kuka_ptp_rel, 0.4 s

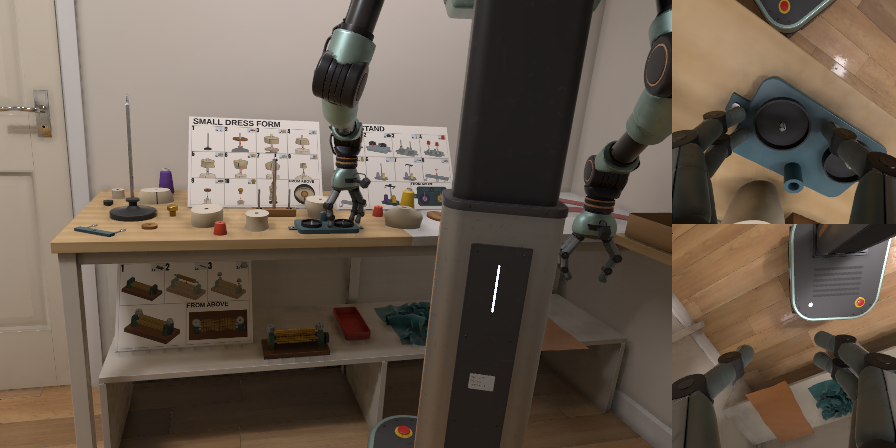R joints -43 2 98 2 -54 -90, 111 -246 767, 0 0 -100, 0 100 0, 59, tips 0 -39 145, 12 38 146, -12 38 146. L joints -17 16 87 16 -69 -39, 297 338 790, 1 0 -100, -78 62 -1, 74, tips 0 46 145, 12 -46 147, -12 -44 147. Torso joints 914. Base. Camera -1032 174 1151, 95 13 -27, 15 -99 6

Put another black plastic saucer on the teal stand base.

R: GRIP(59.8)
L: GRIP(49.6)
L: SET_thumb({thumb_x 0.0, thumb_y -15.4, thumb_z -1.0})
L: SET_index({index_x 0.0, index_y 9.8, index_z -1.0})
L: SET_middle({middle_x 0.0, middle_y 11.9, middle_z -1.2})
